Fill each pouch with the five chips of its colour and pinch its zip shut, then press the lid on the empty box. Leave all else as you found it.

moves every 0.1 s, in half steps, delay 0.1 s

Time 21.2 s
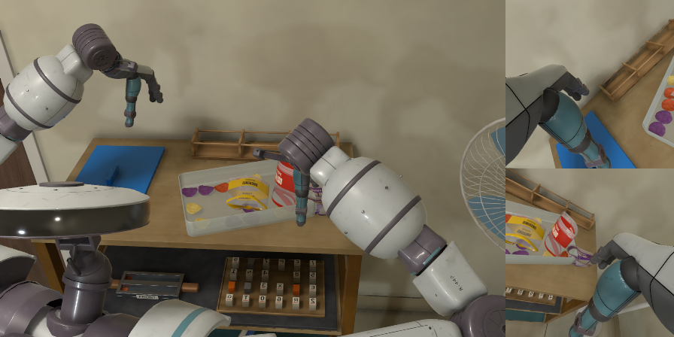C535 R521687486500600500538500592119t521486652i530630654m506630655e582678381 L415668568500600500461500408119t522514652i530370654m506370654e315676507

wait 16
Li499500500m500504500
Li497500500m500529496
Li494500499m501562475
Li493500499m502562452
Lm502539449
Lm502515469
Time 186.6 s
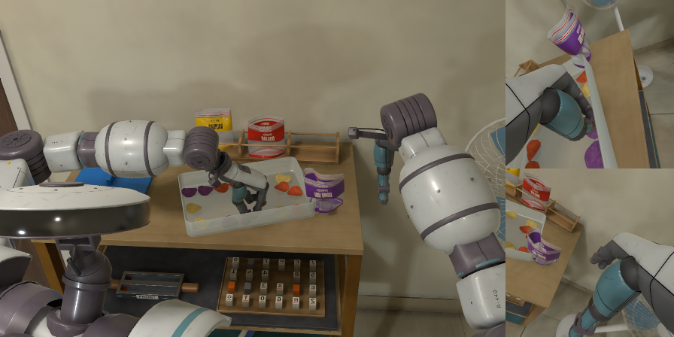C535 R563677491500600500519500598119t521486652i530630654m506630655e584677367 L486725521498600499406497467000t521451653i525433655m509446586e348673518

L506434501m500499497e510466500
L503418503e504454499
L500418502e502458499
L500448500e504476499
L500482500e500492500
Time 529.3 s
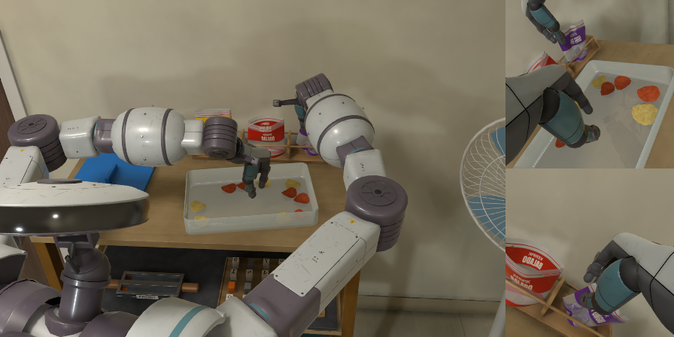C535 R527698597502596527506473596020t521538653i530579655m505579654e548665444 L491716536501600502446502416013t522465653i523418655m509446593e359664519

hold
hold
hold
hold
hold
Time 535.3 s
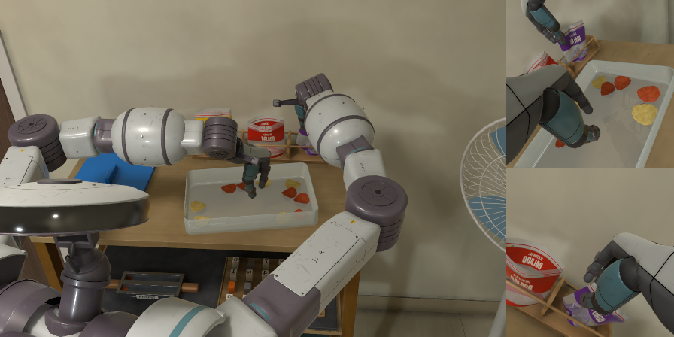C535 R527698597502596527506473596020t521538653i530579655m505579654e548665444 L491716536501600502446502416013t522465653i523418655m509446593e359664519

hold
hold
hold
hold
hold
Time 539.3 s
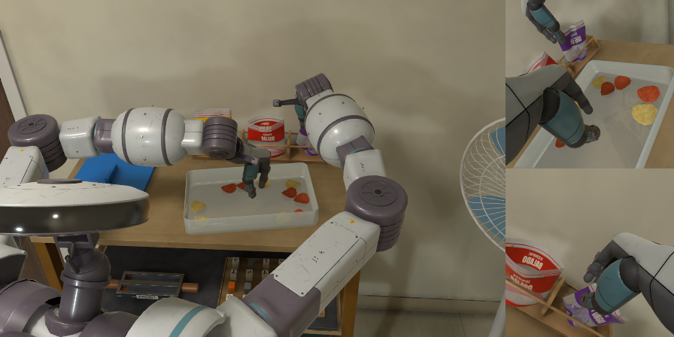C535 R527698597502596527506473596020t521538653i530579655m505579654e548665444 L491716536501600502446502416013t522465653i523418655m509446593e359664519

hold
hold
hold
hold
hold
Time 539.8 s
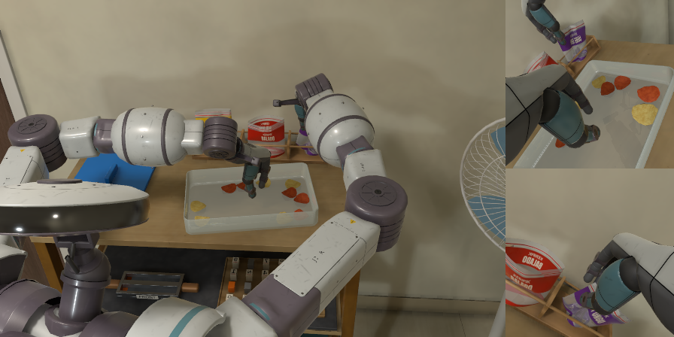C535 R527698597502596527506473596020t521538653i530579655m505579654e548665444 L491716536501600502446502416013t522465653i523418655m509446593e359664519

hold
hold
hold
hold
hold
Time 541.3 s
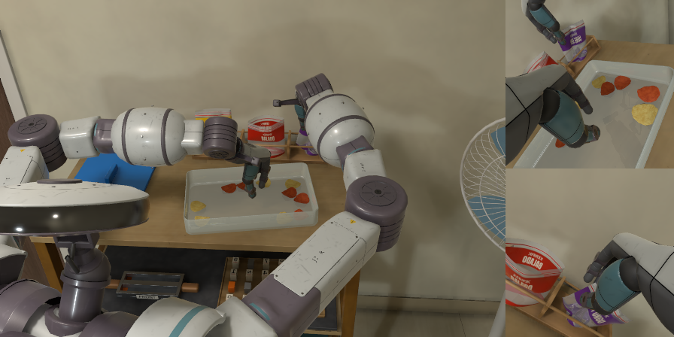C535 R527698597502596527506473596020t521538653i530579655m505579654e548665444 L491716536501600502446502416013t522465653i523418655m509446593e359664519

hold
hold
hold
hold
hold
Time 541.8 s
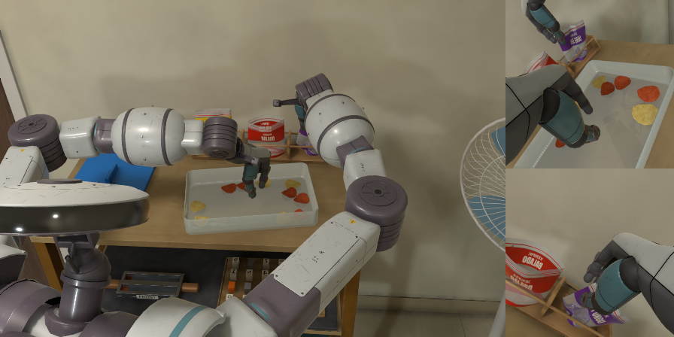C535 R527698597502596527506473596020t521538653i530579655m505579654e548665444 L491716536501600502446502416013t522465653i523418655m509446593e359664519

hold
hold
hold
hold
hold
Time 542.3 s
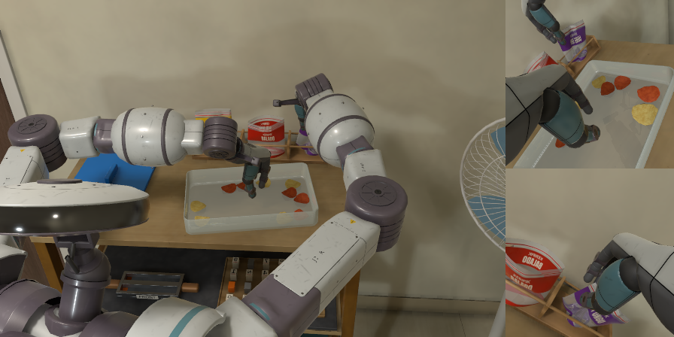C535 R527698597502596527506473596020t521538653i530579655m505579654e548665444 L491716536501600502446502416013t522465653i523418655m509446593e359664519

hold
hold
hold
hold
hold
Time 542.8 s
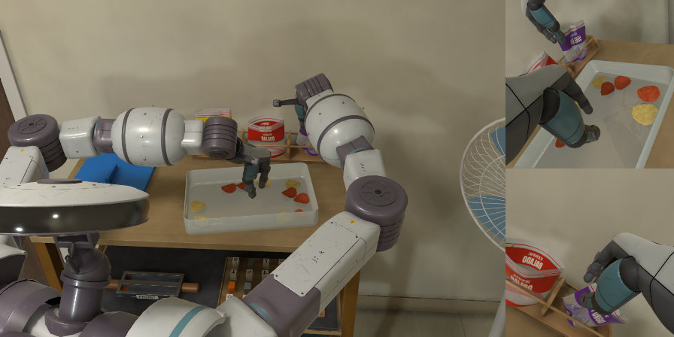C535 R527698597502596527506473596020t521538653i530579655m505579654e548665444 L491716536501600502446502416013t522465653i523418655m509446593e359664519

hold
hold
hold
hold
hold
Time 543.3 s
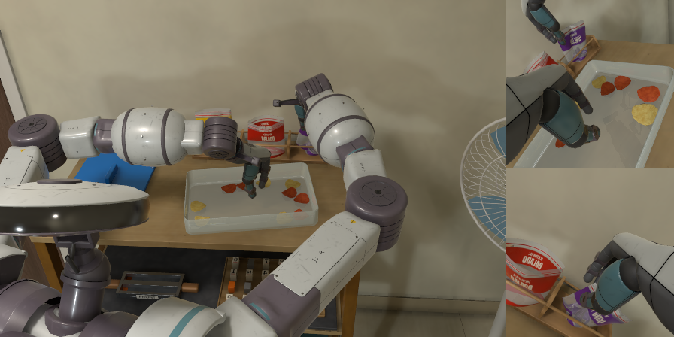C535 R527698597502596527506473596020t521538653i530579655m505579654e548665444 L491716536501600502446502416013t522465653i523418655m509446593e359664519

hold
hold
hold
hold
hold
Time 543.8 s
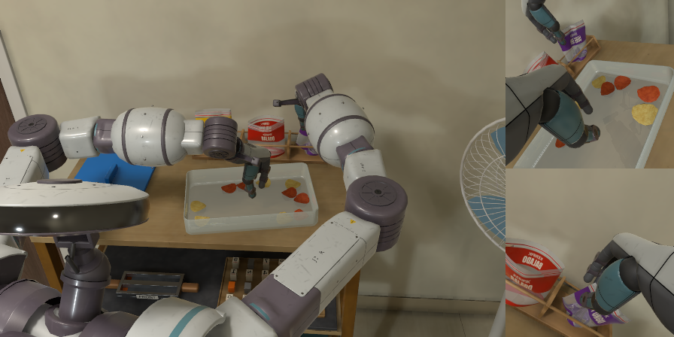C535 R527698597502596527506473596020t521538653i530579655m505579654e548665444 L491716536501600502446502416013t522465653i523418655m509446593e359664519

hold
hold
hold
hold
hold
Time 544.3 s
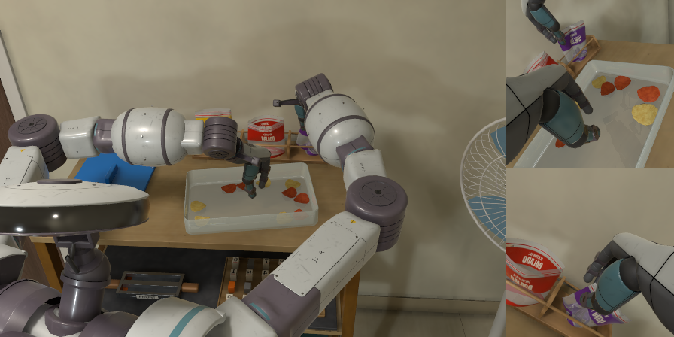C535 R527698597502596527506473596020t521538653i530579655m505579654e548665444 L491716536501600502446502416013t522465653i523418655m509446593e359664519

hold
hold
hold
hold
hold
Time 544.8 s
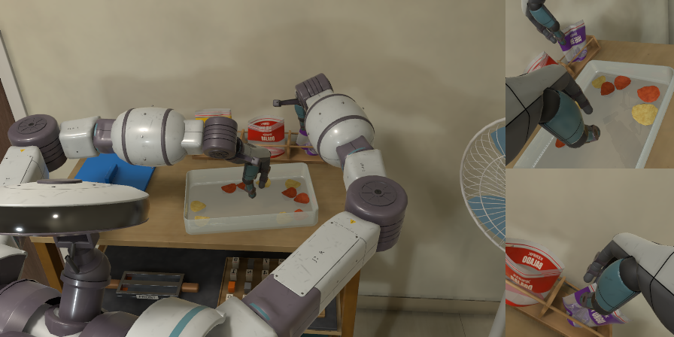C535 R527698597502596527506473596020t521538653i530579655m505579654e548665444 L491716536501600502446502416013t522465653i523418655m509446593e359664519

hold
R507496496494510507500t500504500i500496500m500498500
R516492492488520516500t500506500i500494500m500496500
R519488490487524519500i500494500m500496501
R517490490487524518500t500505500i500494500m500495501
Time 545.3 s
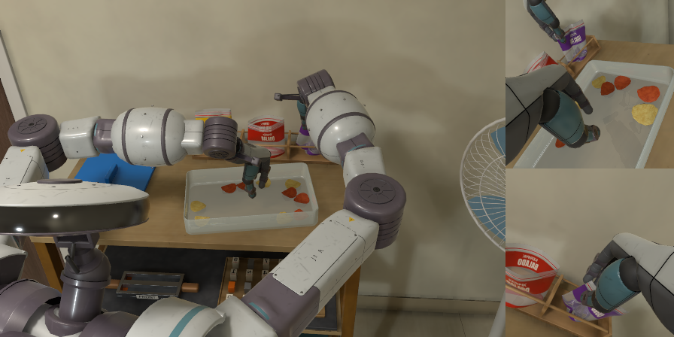C535 R529698595497597522517479596013t522542653i530574655m505576654e547664445 L491716536501600502446502416013t522465653i523418655m509446593e359664519

R517490490487522518500t500505500i500494500m500495500
R516490492487522518500t500505500i500493500m500494500
R512494495491514510500t500505500i500493500m500494500
Rt500505500i500493499m500494500
Rt500507499i500493498m501493499
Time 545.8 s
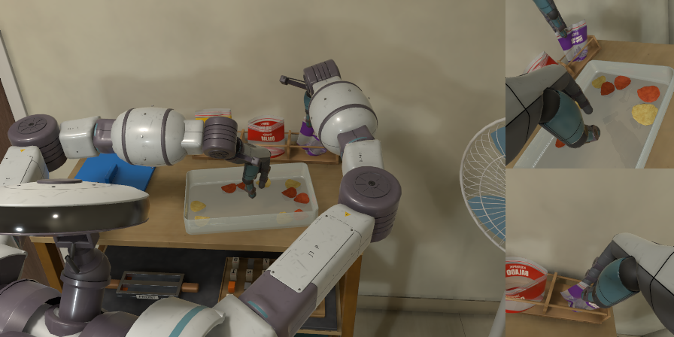C535 R532695593486598514535491593001t521546654i530567656m505568656e545661447 L491716536501600502446502416013t522465653i523418655m509446593e359664519

Rt500505499m501495499
Rt500510497i500492497m500497498
R500500500t501514496i499490497m500497498
Rt501516495i499489496m500496497
hold
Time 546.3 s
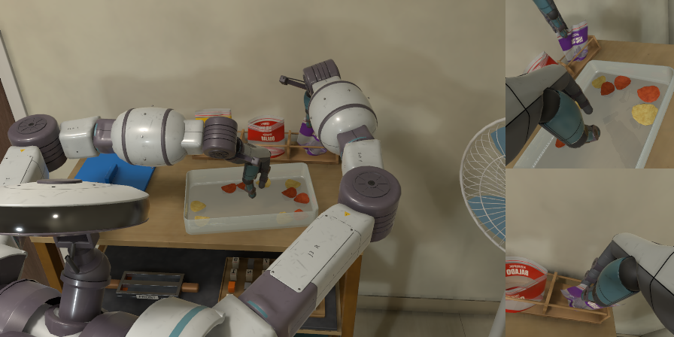C535 R532695593487598514535491593000t521546655i530565656m505565655e545661447 L491716536501600502446502416013t522465653i523418655m509446593e359664519

hold
hold
hold
hold
hold
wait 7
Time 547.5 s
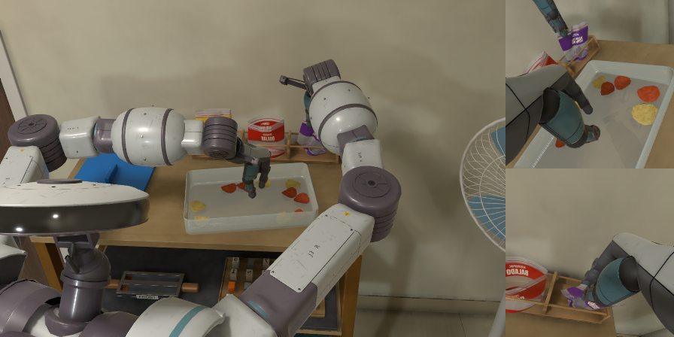C535 R532695593487598514535491593000t521546655i530565656m505565654e545661447 L491716536501600502446502416013t522465653i523418655m509446593e359664519

hold
hold
hold
hold
hold
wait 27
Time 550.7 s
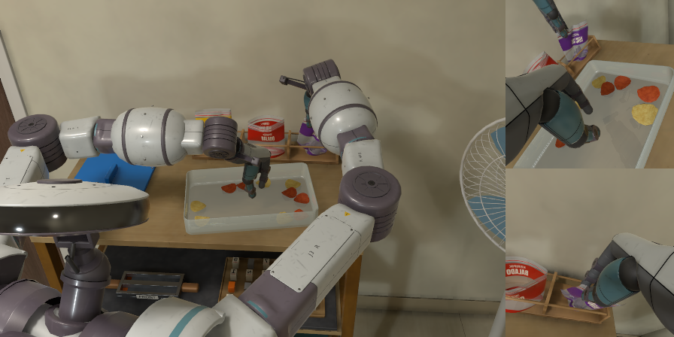C535 R532695593487598514535491593000t521546655i530565655m505565654e545661447 L491716536501600502446502416013t522465653i523418655m509446593e359664519

hold
hold
hold
hold
hold
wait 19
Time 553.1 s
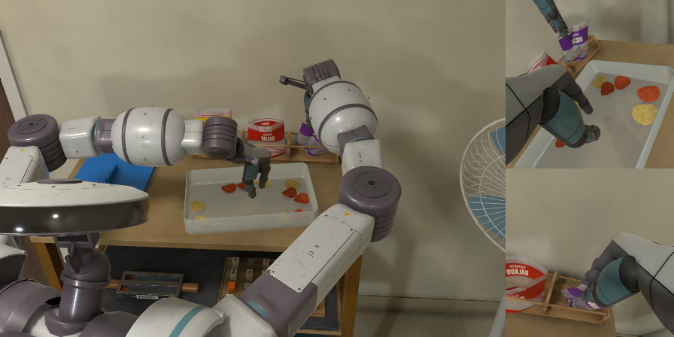C535 R532695593487598514535491593000t521546655i530565655m505565654e545661447 L491716536501600502446502416013t522465653i523418655m509446593e359664519

hold
hold
hold
hold
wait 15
Rt501512496i499493498m501499499
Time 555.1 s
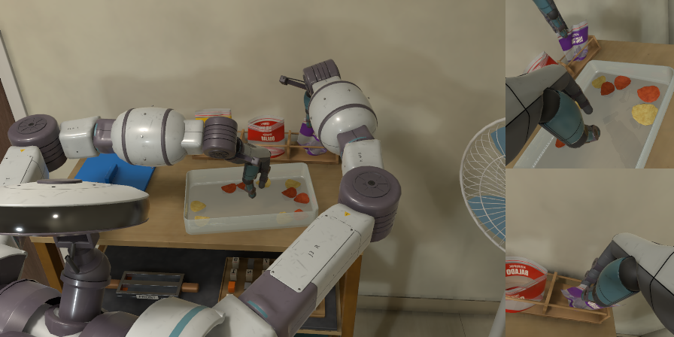C535 R532695593487598514535491593000t521546655i530565655m505565654e545661447 L491716536501600502446502416013t522465653i523418655m509446593e359664519

Rt501502498i499503500m500506500
Rt500494498i500509499m500511500
Rt501492499i500513500m500511500
Ri500512499
Ri500505499
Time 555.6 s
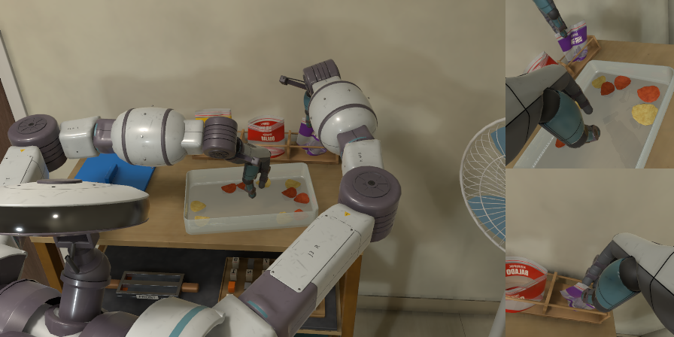C535 R532695593487598514535491593011t521542653i530573655m506575654e545661447 L491716536501600502446502416013t522465653i523418655m509446593e359664519

hold
Ri500499500
hold
R502500500
R513502497
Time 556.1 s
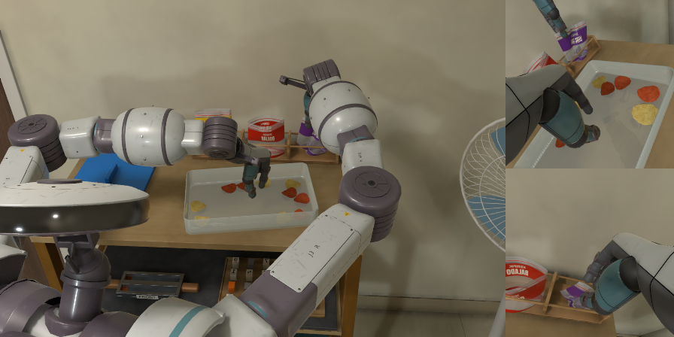C535 R532695593487598514535491593018t522538653i530577654m506577654e545661447 L491716536501600502446502416013t522465653i523418655m509446593e359664519

R527506492
R524508494
R513504497
hold
hold
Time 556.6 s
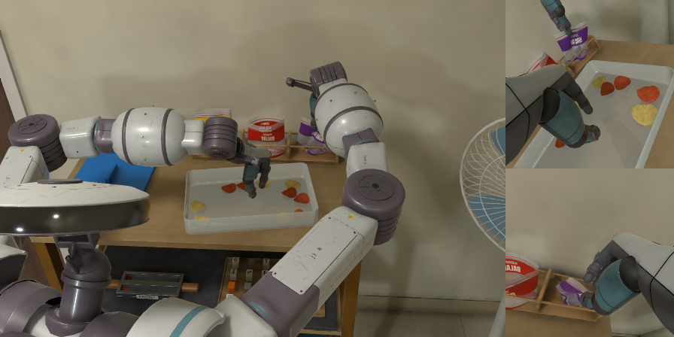C535 R536696592487598514535491593018t522538653i530577654m506577654e546662445 L491716536501600502446502416013t522465653i523418655m509446593e359664519

hold
hold
hold
hold
hold
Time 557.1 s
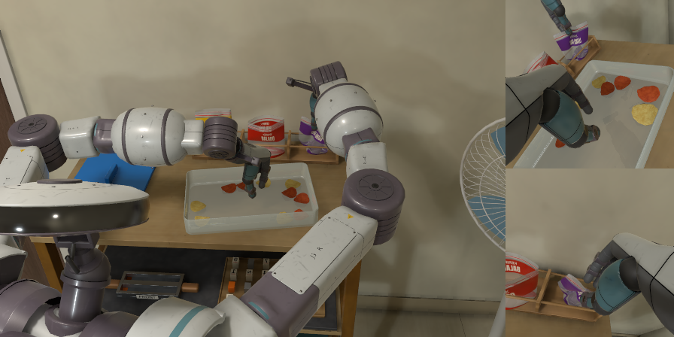C535 R536696592487598514535491593018t522538653i530577654m506577654e546662445 L491716536501600502446502416013t522465653i523418655m509446593e359664519

hold
hold
hold
hold
hold
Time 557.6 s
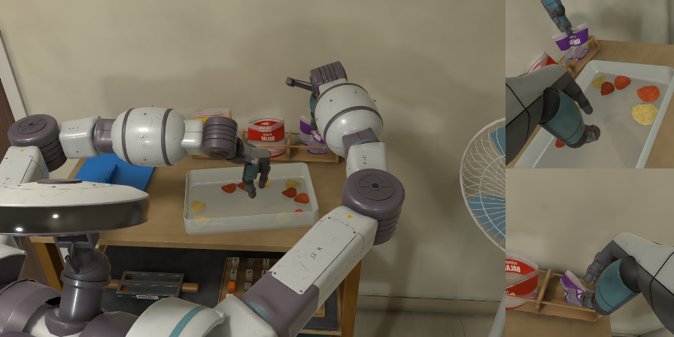C535 R536696592487598514535491593018t522538653i530577654m506577654e546662445 L491716536501600502446502416013t522465653i523418655m509446593e359664519

hold
hold
hold
hold
hold
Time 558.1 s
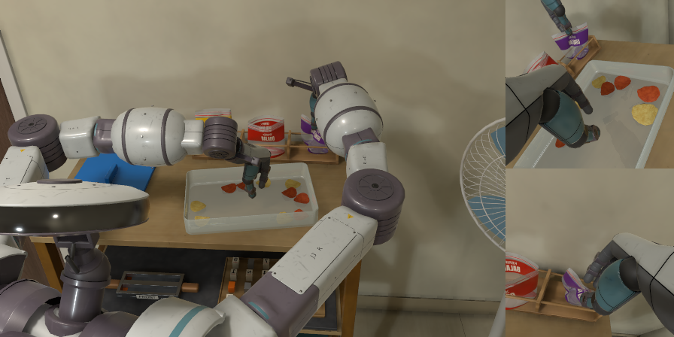C535 R536696592487598514535491593018t522538653i530577654m506577654e546662445 L491716536501600502446502416013t522465653i523418655m509446593e359664519

hold
hold
hold
hold
hold
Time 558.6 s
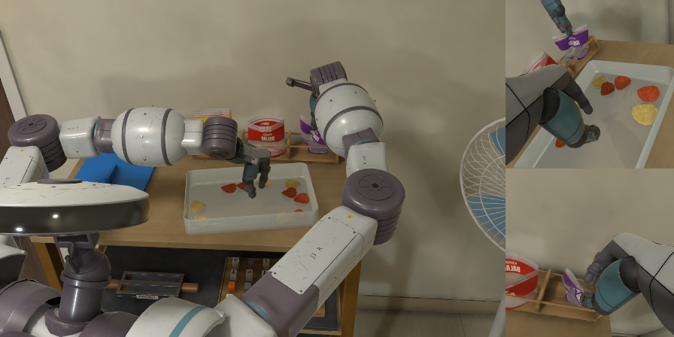C535 R536696592487598514535491593018t522538653i530577654m506577654e546662445 L491716536501600502446502416013t522465653i523418655m509446593e359664519

hold
hold
hold
hold
hold
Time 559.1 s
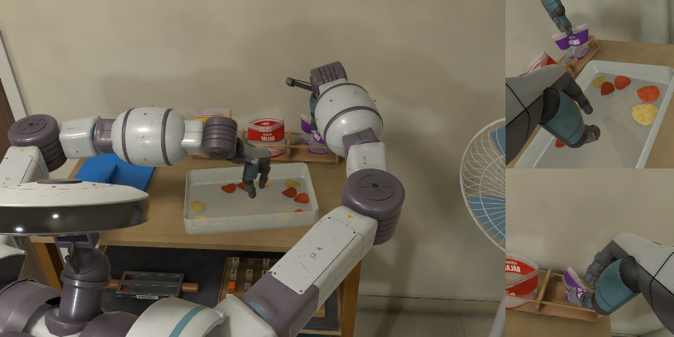C535 R536696592487598514535491593018t522538653i530577654m506577654e546662445 L491716536501600502446502416013t522465653i523418655m509446593e359664519

hold
hold
hold
hold
hold
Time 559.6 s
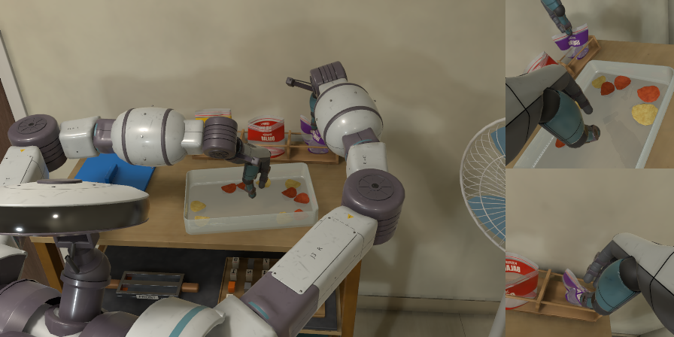C535 R536696592487598514535491593018t522538653i530577654m506577654e546662445 L491716536501600502446502416013t522465653i523418655m509446593e359664519

hold
hold
hold
hold
hold
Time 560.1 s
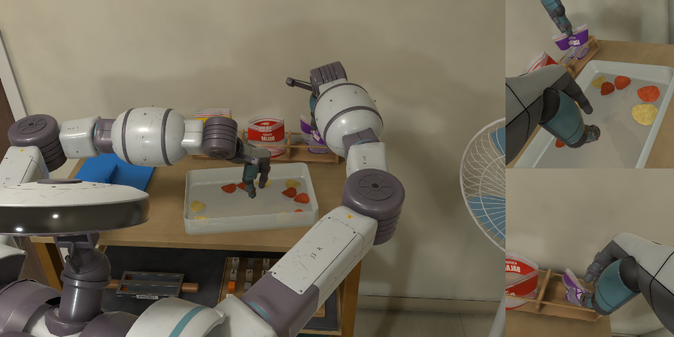C535 R536696592487598514535491593018t522538653i530577654m506577654e546662445 L491716536501600502446502416013t522465653i523418655m509446593e359664519

hold
hold
hold
hold
hold
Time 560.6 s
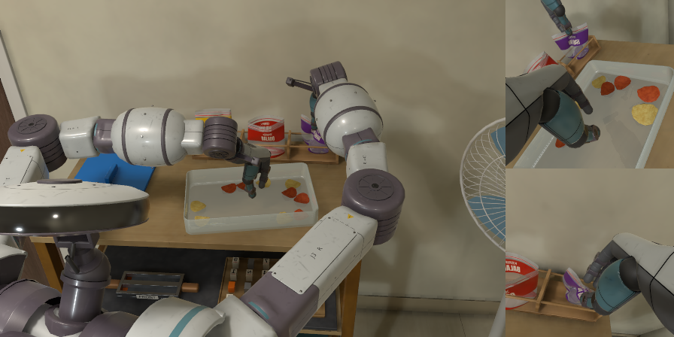C535 R536696592487598514535491593018t522538653i530577654m506577654e546662445 L491716536501600502446502416013t522465653i523418655m509446593e359664519

hold
hold
hold
hold
hold
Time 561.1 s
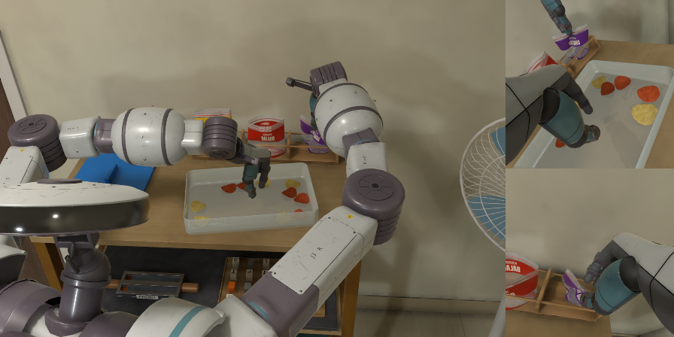C535 R536696592487598514535491593018t522538653i530577654m506577654e546662445 L491716536501600502446502416013t522465653i523418655m509446593e359664519

hold
hold
hold
hold
hold
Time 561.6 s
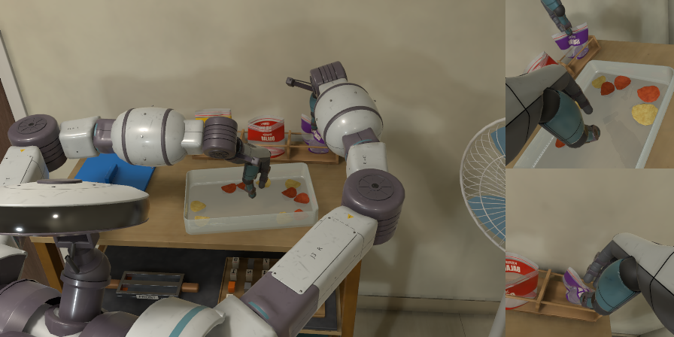C535 R536696592487598514535491593018t522538653i530577654m506577654e546662445 L491716536501600502446502416013t522465653i523418655m509446593e359664519

hold
hold
hold
hold
hold
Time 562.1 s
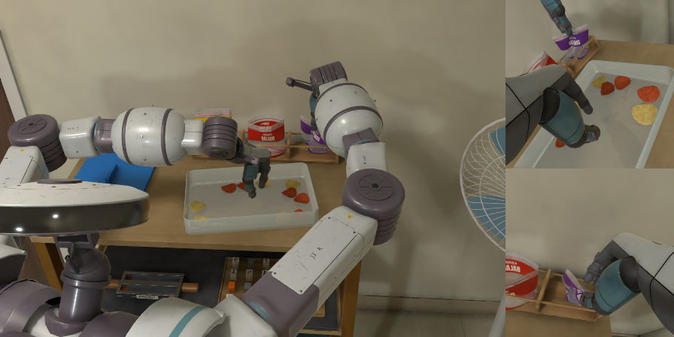C535 R536696592487598514535491593018t522538653i530577654m506577654e546662445 L491716536501600502446502416013t522465653i523418655m509446593e359664519

hold
hold
hold
hold
hold
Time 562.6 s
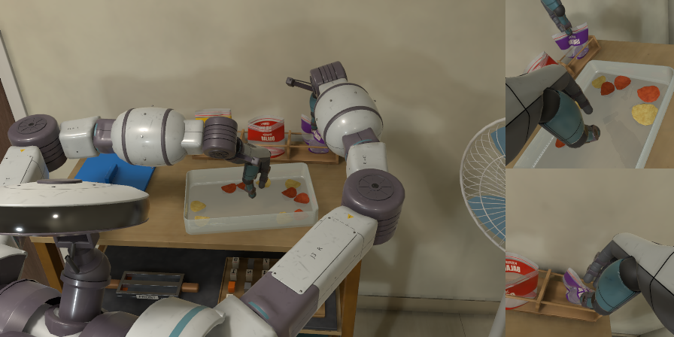C535 R536696592487598514535491593018t522538653i530577654m506577654e546662445 L491716536501600502446502416013t522465653i523418655m509446593e359664519

hold
hold
hold
hold
hold
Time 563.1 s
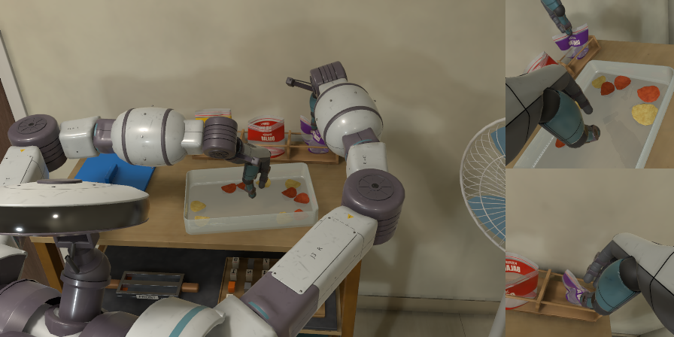C535 R536696592487598514535491593018t522538653i530577654m506577654e546662445 L491716536501600502446502416013t522465653i523418655m509446593e359664519

hold
hold
hold
hold
hold
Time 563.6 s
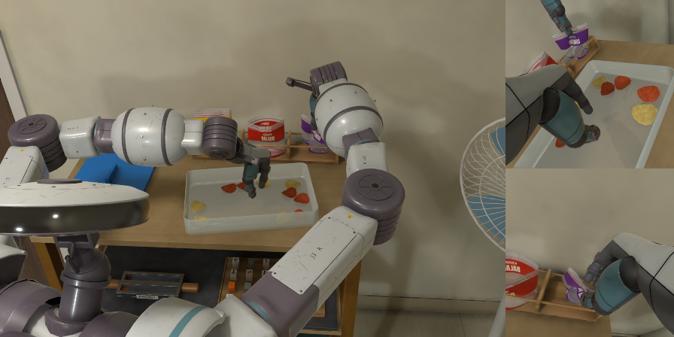C535 R536696592487598514535491593018t522538653i530577654m506577654e546662445 L491716536501600502446502416013t522465653i523418655m509446593e359664519

hold
hold
hold
hold
hold
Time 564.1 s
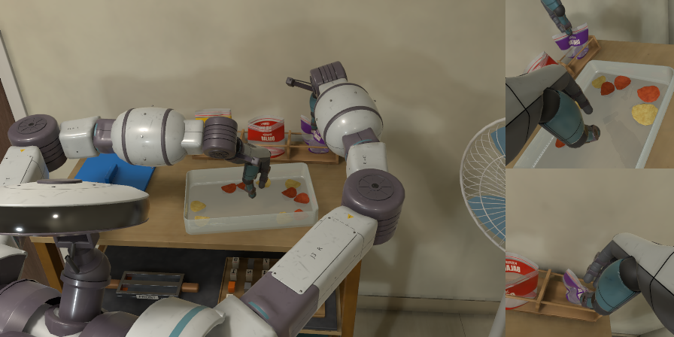C535 R536696592487598514535491593018t522538653i530577654m506577654e546662445 L491716536501600502446502416013t522465653i523418655m509446593e359664519

hold
hold
hold
hold
hold
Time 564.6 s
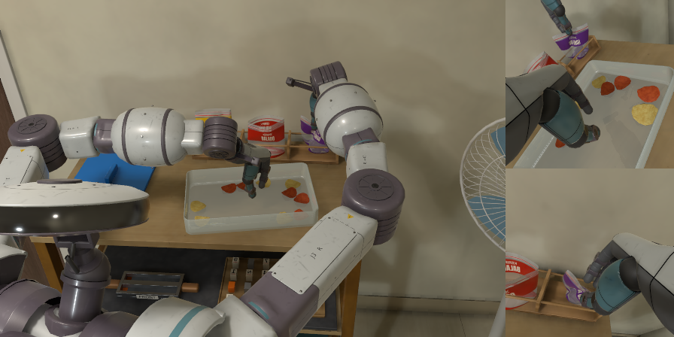C535 R536696592487598514535491593018t522538653i530577654m506577654e546662445 L491716536501600502446502416013t522465653i523418655m509446593e359664519

hold
hold
hold
hold
hold
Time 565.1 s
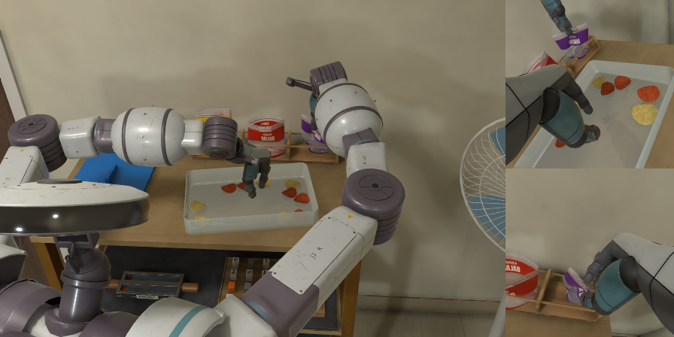C535 R536696592487598514535491593018t522538653i530577654m506577654e546662445 L491716536501600502446502416013t522465653i523418655m509446593e359664519

hold
hold
hold
hold
hold
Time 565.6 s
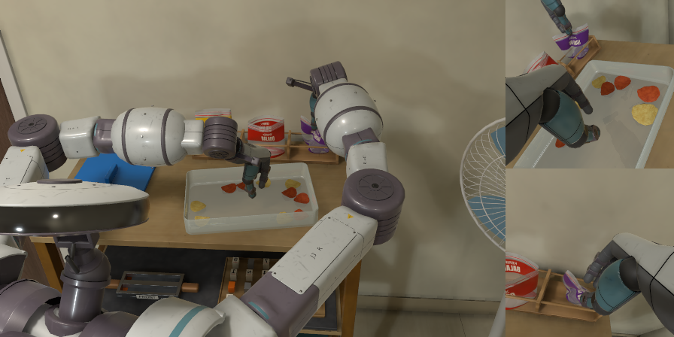C535 R536696592487598514535491593018t522538653i530577654m506577654e546662445 L491716536501600502446502416013t522465653i523418655m509446593e359664519

hold
hold
hold
hold
hold
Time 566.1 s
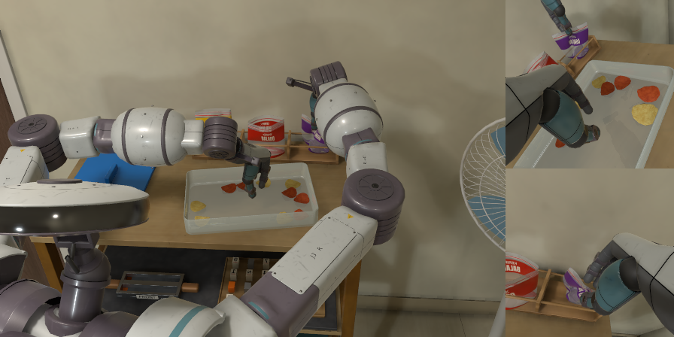C535 R536696592487598514535491593018t522538653i530577654m506577654e546662445 L491716536501600502446502416013t522465653i523418655m509446593e359664519

hold
hold
hold
hold
hold
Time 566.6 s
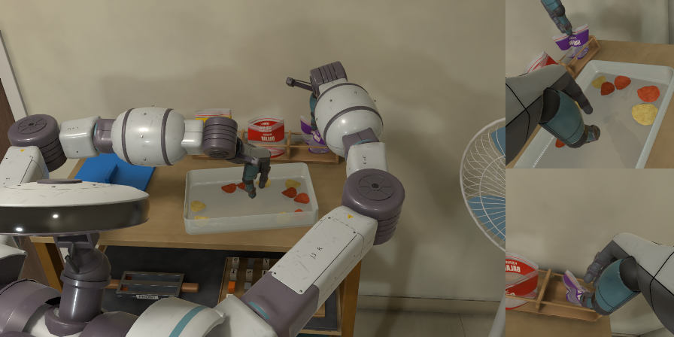C535 R536696592487598514535491593018t522538653i530577654m506577654e546662445 L491716536501600502446502416013t522465653i523418655m509446593e359664519

hold
hold
hold
hold
hold
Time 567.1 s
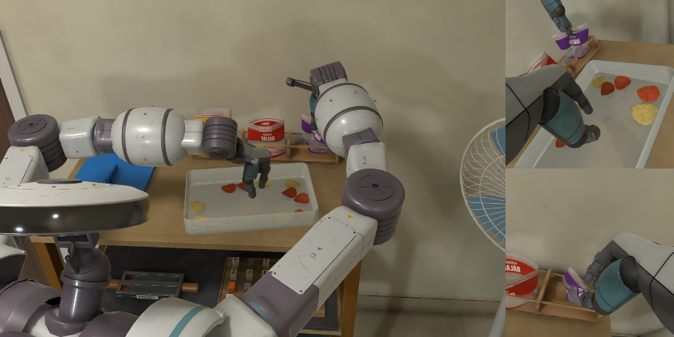C535 R536696592487598514535491593018t522538653i530577654m506577654e546662445 L491716536501600502446502416013t522465653i523418655m509446593e359664519

hold
hold
hold
hold
hold
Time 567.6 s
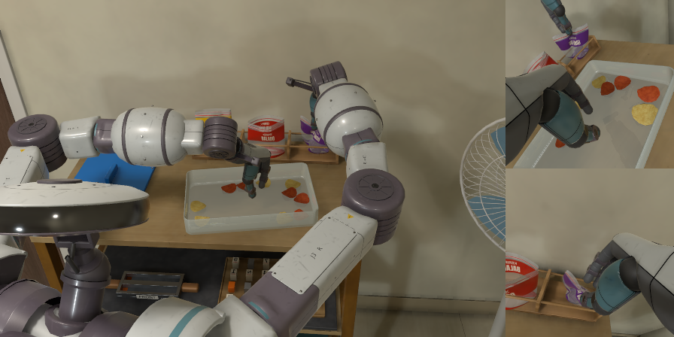C535 R536696592487598514535491593018t522538653i530577654m506577654e546662445 L491716536501600502446502416013t522465653i523418655m509446593e359664519

hold
hold
hold
hold
hold
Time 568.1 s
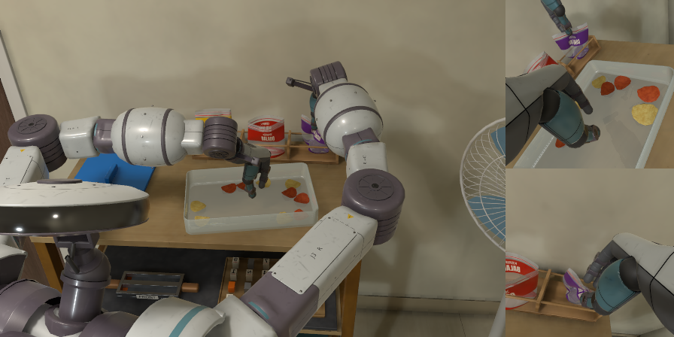C535 R536696592487598514535491593018t522538653i530577654m506577654e546662445 L491716536501600502446502416013t522465653i523418655m509446593e359664519

hold
hold
hold
hold
hold
